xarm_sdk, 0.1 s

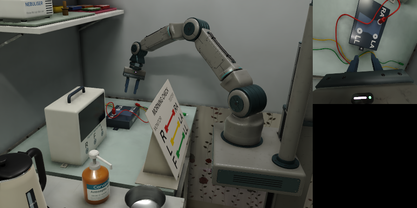R 612 -322 124, 18 20 -96, 92 32 23, 38. Base. Camera 217 1084 645, 16 -91 -38, -98 -18 2
arm.set_servo_cartesian([612.0, -321.8, 124.4, 166.4, -7.1, 111.1])
arm.set_gripper_position(290)
base.move(0.0, 0.0, 0.0)

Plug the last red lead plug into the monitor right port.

arm.set_servo_cartesian([607.0, -341.7, 118.4, 168.2, 1.2, 117.0])
